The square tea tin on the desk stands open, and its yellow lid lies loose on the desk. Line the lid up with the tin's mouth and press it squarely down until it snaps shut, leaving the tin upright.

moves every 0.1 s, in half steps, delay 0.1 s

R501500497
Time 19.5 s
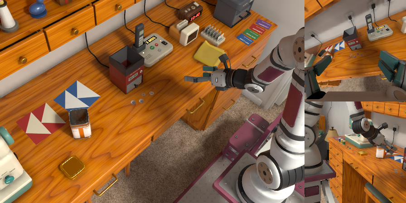C554 R559727446427550547567538564120e607618374

R489500493
R469500489
R444500479
R424500470
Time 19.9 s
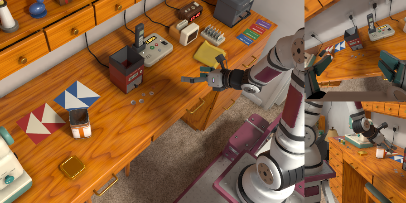C554 R553727445427550547567538564120e605618373

R410500462502500499500
R405500458501500497500
R402502453501500497500
R402504448502498496500
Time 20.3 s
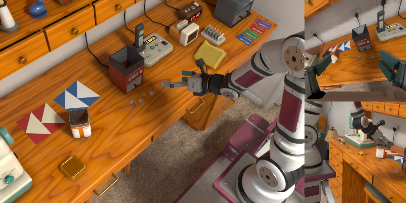C554 R532727436428551547568537564120e598618369

R407506445502498496500
R407506443501500494500
R410510439501500494500
R414512438501498494500e452512492
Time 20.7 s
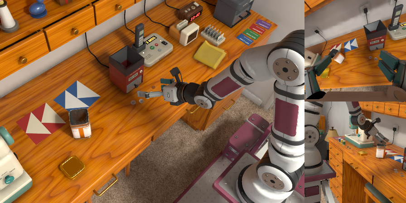C554 R512729424430554547569533565120e588619365

R416514434502498492500e449514490
R417518432502498492500e443518481
R418522429502498492500e436522474
R421526431503498489500e435524468
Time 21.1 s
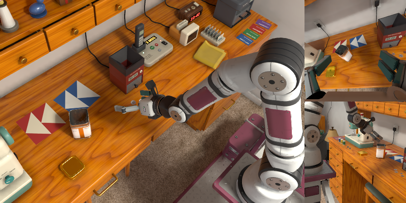C554 R494733410433558546570528566120e577622359

R426530431503498489500e430528452
R433532435503498489500e429532436
R437534438503498489500e431538423
R435540434503498489500e430548414
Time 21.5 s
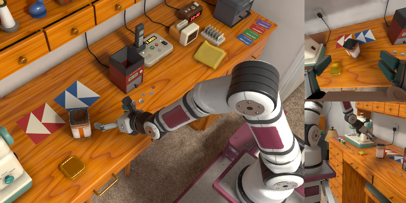C554 R479740397437563546571520568120e563628345

R431548428503496486500e429560398
R433552431503496486500e431574390
R436558432503496486500e436586391
R438566435505496485500e441596402
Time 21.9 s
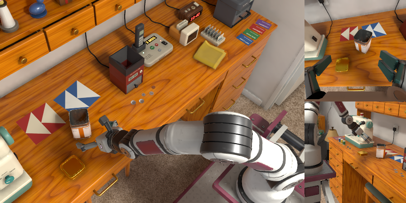C554 R466750385442568546570513570120e552639326

R442568442505498485500
R450566451503498486500
R458560460503496489500
R470546471502496492500
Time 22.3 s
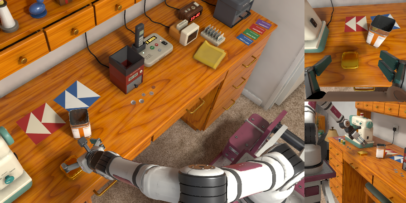C554 R453766373450573547570502572120e540664304

R482528483501498494500
R493512493
hold
R501502497
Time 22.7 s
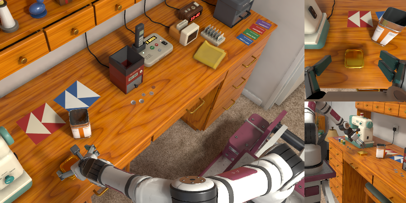C554 R451769371451574547569500572120e538668303

hold
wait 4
R501500494
hold
hold
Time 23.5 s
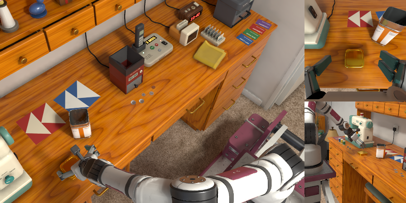C554 R451769371451574546569500572120e538668302

R494516501500500500496
R488530503502500499491
R487540506
R487540506500502500496
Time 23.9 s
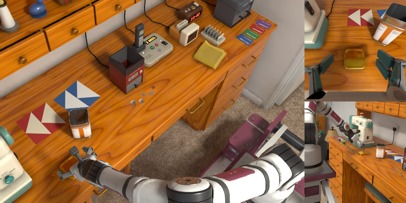C554 R449775372451574547569499572111e535673303

R487540506
R489536502
R492530503
R495524503
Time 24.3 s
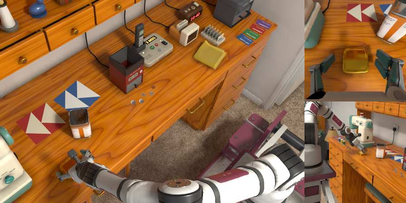C554 R447782373452574547570500572107e532679305

R497516499
R499508498501498502497
R501504497
R501502497500500500500
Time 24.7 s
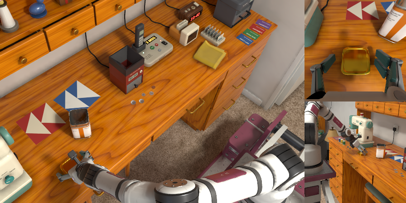C554 R446784374451573547569500572104e531681306

hold
R501500497500500500460
R501500497500500500460
R499500498502500499460
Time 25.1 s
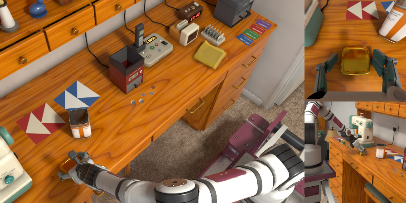C554 R447784374451574547569500572081e531680306

R499502498502500499490
R501502497500500500490
R501502497500500500490
hold
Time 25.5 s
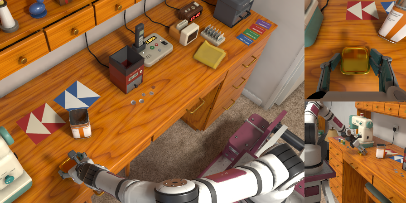C554 R446784374451574547569500572081e531681306

hold
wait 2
R504488500500494500500
R510472505500486500500
R515450512500480500500
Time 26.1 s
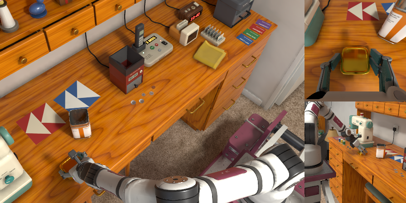C554 R447782374449573545566500575081e531675310

R518438514500474500500e515408588
R522428519500468500500e528398601
R525424522499464498500e536400617
R526424531499466498500
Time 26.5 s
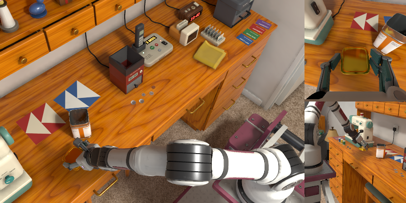C554 R452766379440573532547500588081e538654327

R525432536502466499500
R524440546500466500500
R525450551499466498500e553454648
R523464559500468500500e551474645
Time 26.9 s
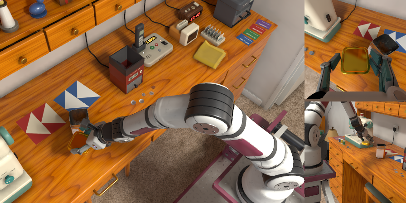C554 R457753389434574516524500597081e549640353

R521482560502470499500e545492644
R518492562500472500500e542508639
R514498560500474500500e533518616
R512506556500474500500e517524584
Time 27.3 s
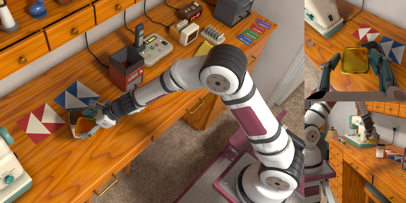C554 R460749402432573502503500600081e558639378

R513510555500476500500e499528555
R515516557501474497500
R513516551502478499500
R510514534502484499500
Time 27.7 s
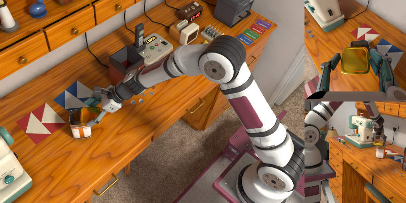C554 R462752415433573490485500599081e558643387

R505508516502492499500
hold
hold
hold
hold
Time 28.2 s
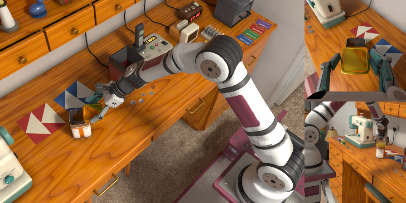C554 R463752417434574488482500598081e557645388

R487500494504494507500
R473500491509490514500
R464504487512492519500
R460506485513496520500
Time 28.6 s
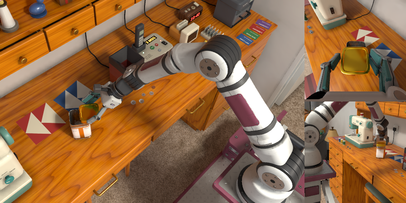C554 R458753416428569488477493597081e557647392

R463510486509500514500
R469512489
R476510496501500502500
R480506506500500500500
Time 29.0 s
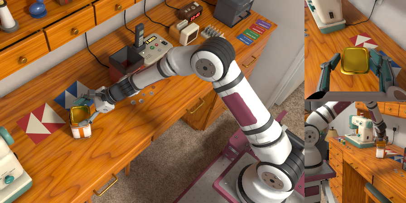C554 R451755414424565490477488597081e554652394

R485506507495500492500
R492510503488500481500
R497514499488500481500
R501518497492502484500
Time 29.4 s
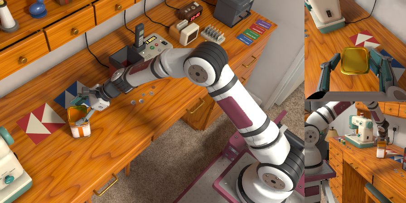C554 R448757416431571485476497597081e549654390

R502516496496502490500
R501514494
hold
hold
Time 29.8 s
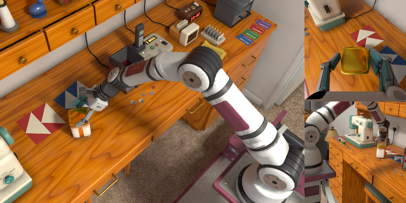C554 R449759416434573484477500597081e547656389

hold
R502504496500500500521
hold
hold
hold
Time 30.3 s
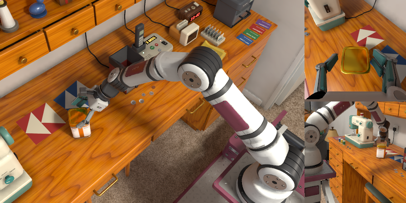C554 R449760416434574484477500597102e547656389

R501490497
R501466497
R499458494500500500460
R493474485500500500460
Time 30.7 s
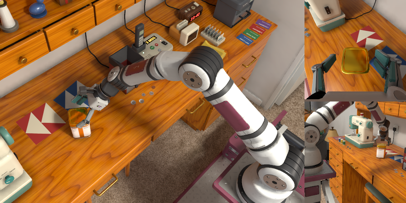C554 R449755416434573484477500597102e548653387

R490492485502500499460
R494498490502500499460
R500500496500500500465
hold
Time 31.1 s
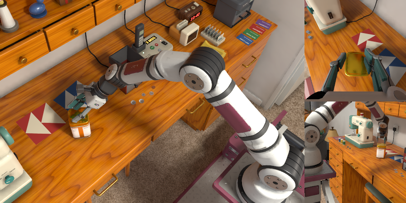C554 R447753414434574485477500597049e548653385

R501502497500500500474
hold
hold
hold
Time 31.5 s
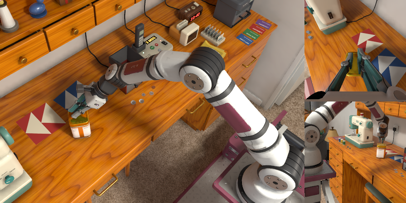C554 R447753414434574484477500597013e548653385

R501504497501500502488
R501510497
R501518497500500500500
R501522497
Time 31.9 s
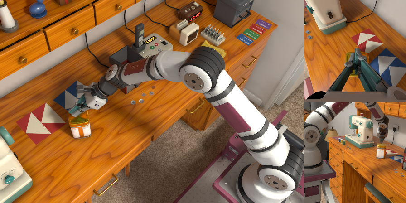C554 R447754414434574485477500597000e547654386

R501524497
R502532496
R502540496
R501546497
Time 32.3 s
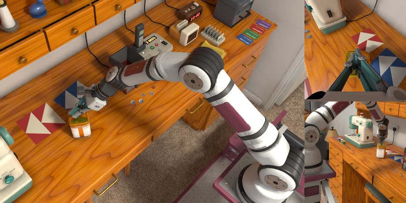C554 R447755414433573485477499597000e547654387

R501550497
hold
hold
hold
R501530497
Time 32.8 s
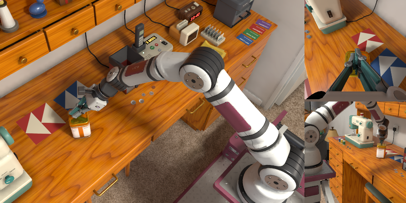C554 R447756414433572484477499597000e547655387

R502508496500500496512
R506482499501500497500
R516454499502500499540
R542438507501500502540e538460500
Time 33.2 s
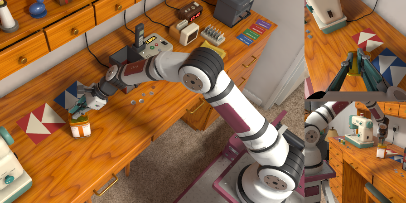C554 R448751414434574485477500597029e549651384

R567442510500500500540e551452506
R576448516500500500540
R571452512500500500540
R555466508500500500533
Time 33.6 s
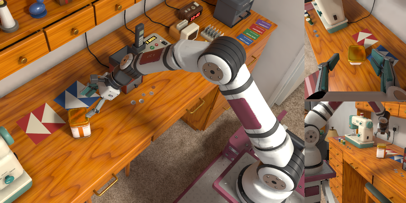C554 R463739418434573485477499597104e561639384

R535478504
R516490499
R506496499
hold
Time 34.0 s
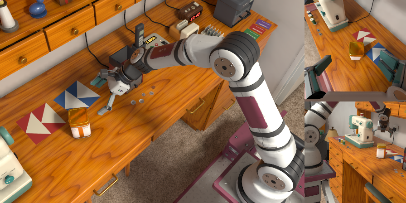C554 R468736419434573485477499597120e564636383

hold
hold
hold
hold
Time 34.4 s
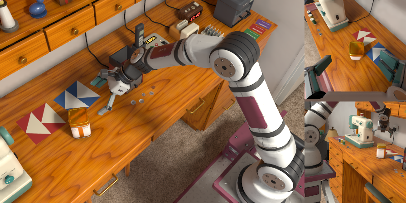C554 R468736419434573485477499597120e564636383

hold
hold
hold
hold
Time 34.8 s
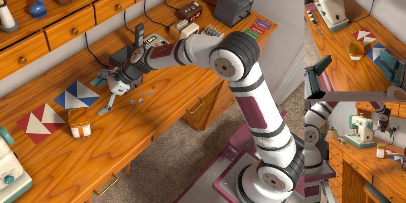C554 R468736419434573485477499597120e564637383

done
